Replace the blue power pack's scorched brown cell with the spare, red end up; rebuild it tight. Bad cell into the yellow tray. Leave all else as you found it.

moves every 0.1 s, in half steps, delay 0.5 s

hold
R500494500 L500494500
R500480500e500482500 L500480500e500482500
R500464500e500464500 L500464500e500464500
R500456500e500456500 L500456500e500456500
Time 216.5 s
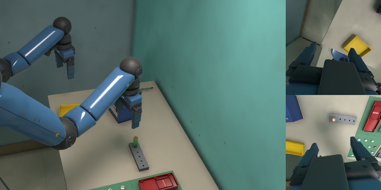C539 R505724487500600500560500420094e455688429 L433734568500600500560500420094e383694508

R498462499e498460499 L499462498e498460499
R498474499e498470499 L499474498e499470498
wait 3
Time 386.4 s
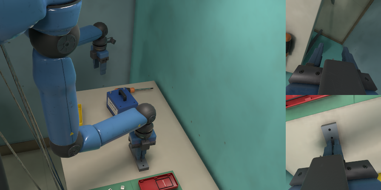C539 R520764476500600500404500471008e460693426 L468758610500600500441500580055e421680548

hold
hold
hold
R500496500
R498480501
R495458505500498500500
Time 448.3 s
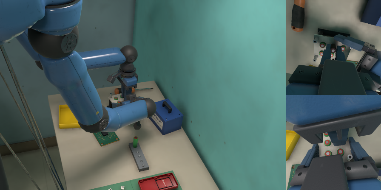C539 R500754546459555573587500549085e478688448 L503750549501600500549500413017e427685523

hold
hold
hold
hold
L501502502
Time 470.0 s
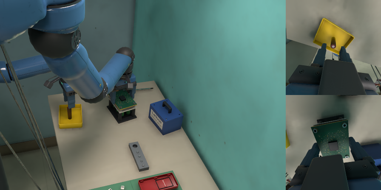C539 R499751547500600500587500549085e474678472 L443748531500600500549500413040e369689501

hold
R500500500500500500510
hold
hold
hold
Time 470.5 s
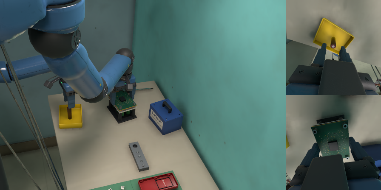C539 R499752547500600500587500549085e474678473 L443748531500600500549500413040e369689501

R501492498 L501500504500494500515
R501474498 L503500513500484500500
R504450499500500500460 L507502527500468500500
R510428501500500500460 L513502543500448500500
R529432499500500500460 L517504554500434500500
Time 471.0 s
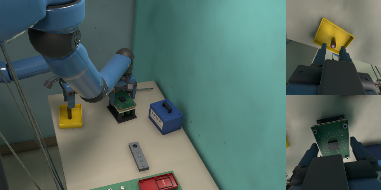C539 R499752547500600500587500549094e474678473 L443748531500600500549500413040e369689501

R557454497499500502460 L517504560500428500500
R584478487499500502465 L518504563500426500500
R601498477 L520504563500426500500
R608508467 L518504563500426500500
R612508461 L517504562502426501500
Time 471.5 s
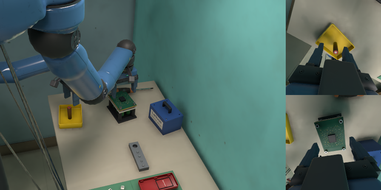C539 R501740547500600501587499549082e474679471 L445749539501600500573500432055e373691500

R606506458 L517502562502426501500
R600504458 L517502562500426500500
R582504466 L517504562500424500500
R558502478 L518504563500424500500
R530500489 L518504563500426500500
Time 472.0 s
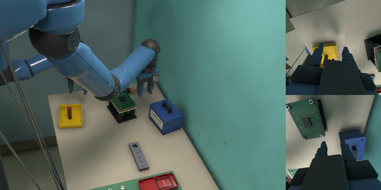C539 R526737542499600500587501550039e485675473 L449750556500600499600499496055e386693505

R512500495 L517504562500426500500
L517504562502424501500
L517502562502424501500
L518502563500426500500
L518504563500426500500
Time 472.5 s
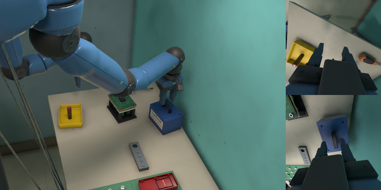C539 R548738533499600501587500550039e497670472 L454751573500600499578500562055e397693515

L518504563502426501500
L518502563502426501500
L517502560501426498500
L516502558501428498500
L512502547500442500500
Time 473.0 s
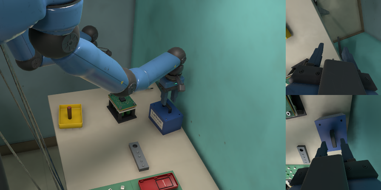C539 R549738533500600500587500549039e498669472 L459753591500600499518501598055e407690528

L508500533502460501500
L506500518502478501500
L502500507500492500500
hold
hold
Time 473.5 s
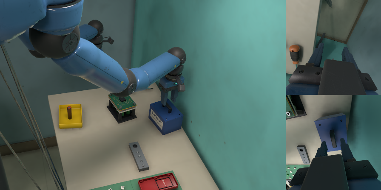C539 R549738533500600500587500549039e498670472 L463754608500600499452501588055e416684542

hold
hold
R499512502
R499526502
R500536500
R500538500
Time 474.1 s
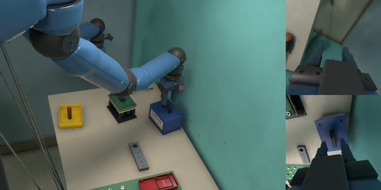C539 R549738533500600500587500549039e498670472 L464754611500600500440500580055e418682547

R500530500
R500520500
hold
hold
R498500499500500500460
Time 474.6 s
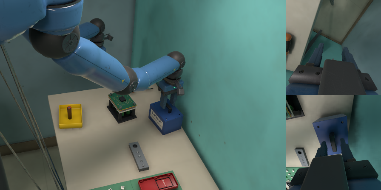C539 R549744533499600500587500549039e499668473 L464754611500600500440500580055e418682547

hold
hold
hold
R501498498
hold
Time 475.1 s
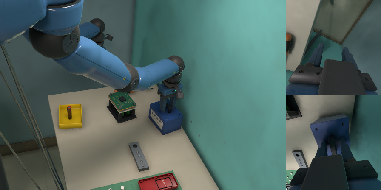C539 R549748533500600500587500549039e500667474 L464754611500600500440500580055e418682547

hold
hold
R500486500
R499472502
R499448502
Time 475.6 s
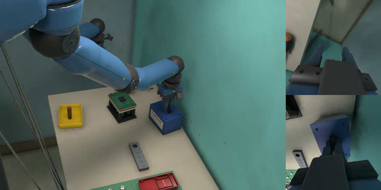C539 R548748533499600500587500549013e499667474 L464754611500600500440500580055e418682547

R498426499
R496414499
R488414499
R456434503498500499500
R426456507
R407472515
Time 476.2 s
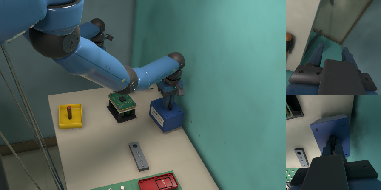C539 R549742534500600500587500549013e498669473 L464754611500600500440500580055e418682547

R403480524
R401486531
R401488536
R403490536
R407492537
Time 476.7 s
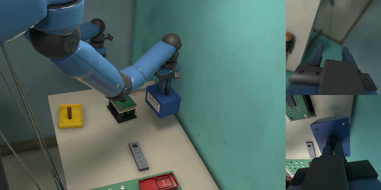C539 R540723534500600500587500550013e492674470 L464754611500600500440500580055e418682547

R419506532
R438522525
R465538514
R488544505
R498538499
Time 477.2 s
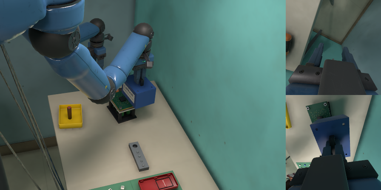C539 R513719542500600500587500549013e480678471 L464754611500600500440500580055e418682547

R501528498
R500518500
R498510499
hold
hold
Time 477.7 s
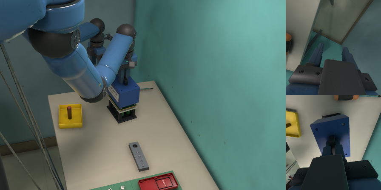C539 R499726548500600499587500549013e474678473 L464754611500600500440500580055e418682547

hold
hold
R500504500
R500512500
R500522500
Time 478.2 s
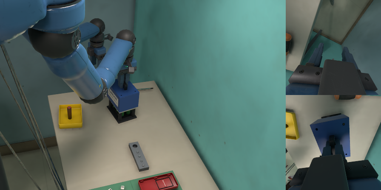C539 R499731547500600500587500549013e474679472 L464754611500600500440500580055e418682547

R501534498
R501540498
R500540500
R500536500
R498530499
R498520499
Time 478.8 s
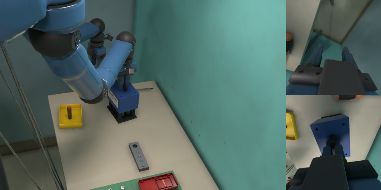C539 R499734548500600500587500550013e474679472 L464754611500600500440500580055e418682547

R498512499
hold
R500500500
hold
hold
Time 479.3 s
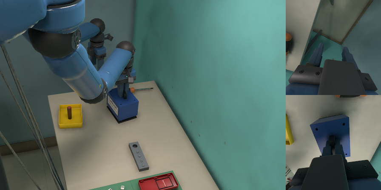C539 R499745547500600500587500549013e474679472 L464754611500600500440500580055e418682547

R501498498
R501498496
hold
hold
R500500500
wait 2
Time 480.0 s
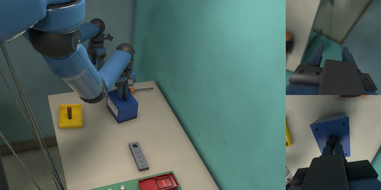C539 R499747547500600500587500549013e474679472 L464754611500600500440500580055e418682547

R500500500500502500527
hold
hold
hold
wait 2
R498496499
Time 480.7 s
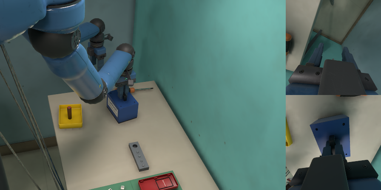C539 R499747547500600500587500549013e474679472 L464754611500600500440500580055e418682547

R498484499
R501468498500500500477
R501442496 L499498498
R502422492
R505424481
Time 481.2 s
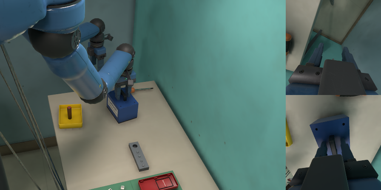C539 R499747547500600500587500549040e474679472 L464754611500600500440500580055e418682547

R509440465500502500500
R515466450500504500500
R519492437498506499500
R524518419498506499500
R527536408500506500500
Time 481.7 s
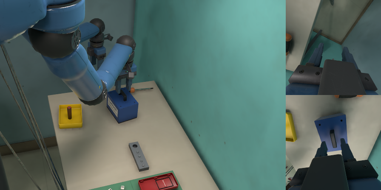C539 R499735547500600500587500549039e474680471 L464754611500600500440500580055e418682547

R528546404500508500500
R529552400500508500500
R529554400500508500500
R529552400498508499500
R529552400498508499500
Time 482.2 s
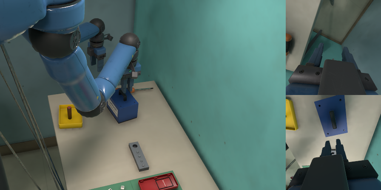C539 R504728532500600500589500545017e473685459 L464754611500600500440500580055e418682547

R529554400500508500500
R529554400500508500500
R528552402498508499500
R527548406499508498500
R525544414499506498500
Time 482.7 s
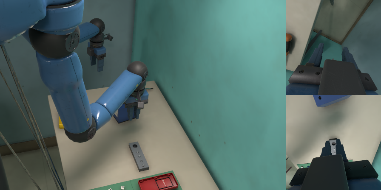C539 R512742505500600500592500539017e467692439 L464754611500600500440500580055e418682547

R519534437498504499500
R512520462
R507508483
hold
hold
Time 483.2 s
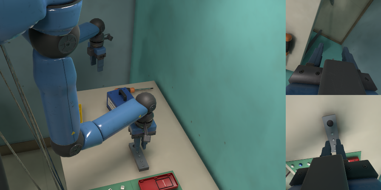C539 R520756478500600500595500531017e459693426 L464754611500600500440500580055e418682547

hold
hold
R500512500
R500522500502502501500
R500520500
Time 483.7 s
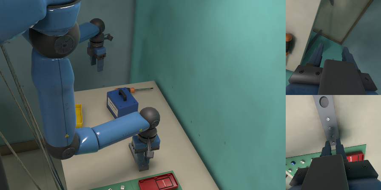C539 R523762468500600500595500530017e457693424 L464754611500600500440500580055e418682547

R500512500
hold
hold
R500500500500500500482
hold
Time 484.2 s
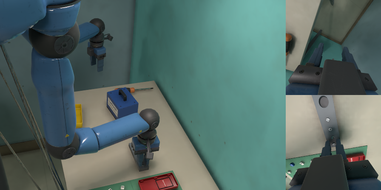C539 R523764468500600500596500529017e457693425 L464754611500600500440500580055e418682547

hold
hold
hold
hold
hold
hold
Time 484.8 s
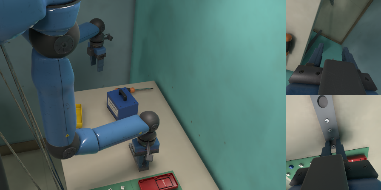C539 R523766468500600500596500529017e458693425 L464754611500600500440500580055e418682547

R499480502
R498456506500498500500
R495436519500494500500
R490424537500490500500
R484430560500486500500
R479444579500482500500
R476458599500478500500
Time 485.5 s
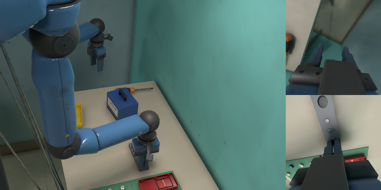C539 R523764468500600500596500529008e457693425 L464754611500600500440500580055e418682547

R474468613499474502500
R473474617499472502500
R471474616502472501500
R471474618502472501500 L500500500
R471474616502472501500
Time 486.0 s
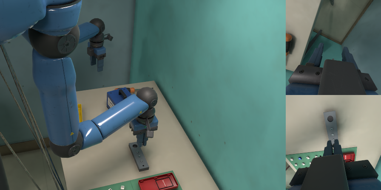C539 R520747481501600500592499539008e460693427 L464754611500600500440500580055e418682547

R471474616502472501500
R471472616500472500500
R471472616500472500500
R471474616502474501500
R472480613502474501500
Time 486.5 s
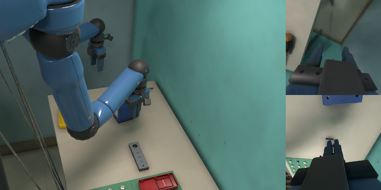C539 R512739512500600500579500561008e470690445 L464754611500600500440500580055e418682547

R475490603502476501500
R481518580502482501500
R488546553502488501500
R495558526502492501500
R500554506
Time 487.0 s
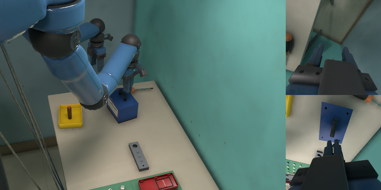C539 R504732541500600499562500578008e475680470 L464754611500600500440500580055e418682547

R501534498
hold
hold
R501500498
hold
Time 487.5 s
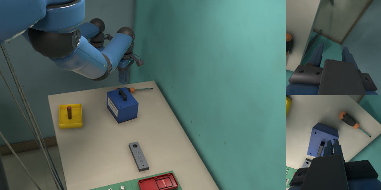C539 R498738564500600500547500588008e476666488 L464754611500600500440500580055e418682547

hold
R502506499
R505510497
R504510499
R500508500
R500508500
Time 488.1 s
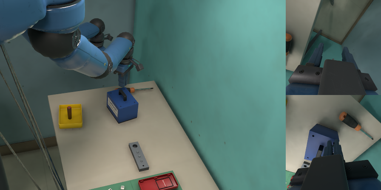C539 R498743563500600500547500588008e477665488 L464754611500600500440500580055e418682547

R499508498
hold
R500500500
hold
hold
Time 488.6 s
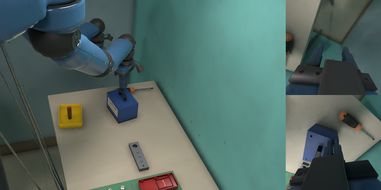C539 R499745563500600500547500588008e477664489 L464754611500600500440500580055e418682547

R500500500500500500510
hold
hold
hold
R500496500
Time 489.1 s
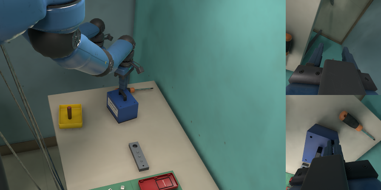C539 R499746563500600500547500588008e477664490 L464754611500600500440500580055e418682547

R501480498
R502462494500502500500
R508448479500506500500
R516444463500510500500
R526462441498514499500
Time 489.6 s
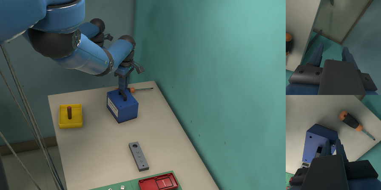C539 R499746563500600500547500588018e478663490 L464754611500600500440500580055e418682547

R536488421498518499500
R542514404500522500500
R545530394500526500500
R542536389498528499500
R538536390498528499500
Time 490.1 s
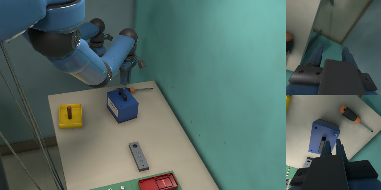C539 R502734558500600501551499586018e477670483 L464754611500600500440500580055e418682547

R531538390500528500500
R527540389500528500500
R524540388498528499500
R519540389498528499500
R515542390500528500500
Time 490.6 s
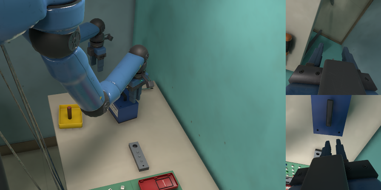C539 R513740530500600500570500572018e476684462 L464754611500600500440500580055e418682547

R509544389500528500500
R504544393498528499500
R502540401498524499500
R499530427500518500500
R498520454500512500500
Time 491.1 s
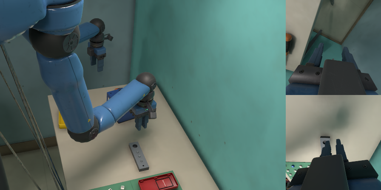C539 R521751500500600500586500551018e470691440 L464754611500600500440500580055e418682547

R499508479498506499500
hold
hold
hold
hold
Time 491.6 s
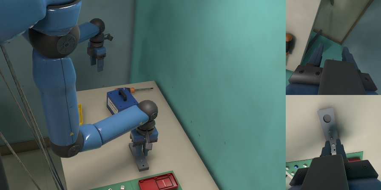C539 R521761475499600501595500531018e460693426 L464754611500600500440500580055e418682547

R500512500
R500522500
R500520500
R501512502
R500506500
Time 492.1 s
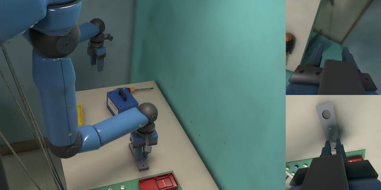C539 R522762474500600500596500529018e459693425 L464754611500600500440500580055e418682547

hold
R500500500500500500482
R500500500
hold
hold
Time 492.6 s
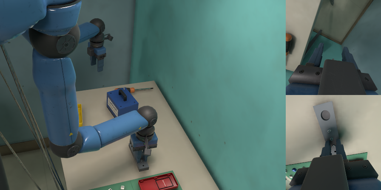C539 R522766474500600500596500529018e459693426 L464754611500600500440500580055e418682547

hold
hold
hold
hold
R500480500
R498458506500498500500
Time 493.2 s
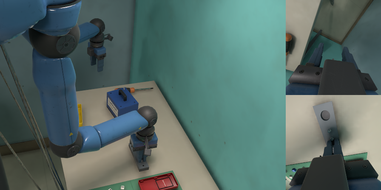C539 R522766474500600500596500529008e459693426 L464754611500600500440500580055e418682547

R495436519500494500500
R490426537500490500500
R485432562500486500500
R480448584500480500500
R473466600500474500500
R468476612499472502500
R463478616501472502500
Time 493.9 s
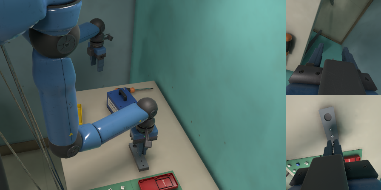C539 R521755477500600500595500532008e459693426 L464754611500600500440500580055e418682547

R459480613502470501500
R454480610502470501500
R450478609502470501500
R445476605502470501500
R442476602500470500500
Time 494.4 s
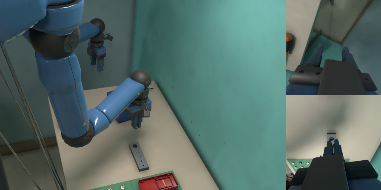C539 R515745499500600499587500550008e466692436 L464754611500600500440500580055e418682547

R438474601500470500500
R436478599502470501500
R441494584502474501500
R452514564502480501500
R472534536502488501500
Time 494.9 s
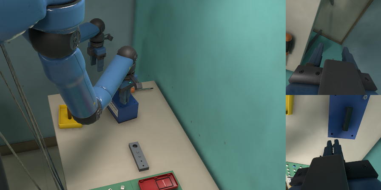C539 R500738532500600500567500574008e471687456 L464754611500600500440500580055e418682547

R491546512
R501532498
R501510496500500500500
R501500498
hold
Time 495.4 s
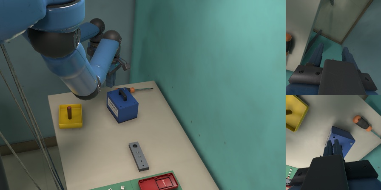C539 R484737554500600500548500588008e469678475 L464754611500600500440500580055e418682547

hold
hold
R502506499
R503510497
R503510497
